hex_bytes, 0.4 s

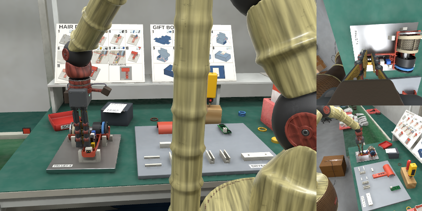R -235 394 818, -1 100 0, -5 0 100, 13. Base. Camera 475, 0 32 95, 100 -1 0

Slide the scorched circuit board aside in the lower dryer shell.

81E7FD706800800800EE7800800800
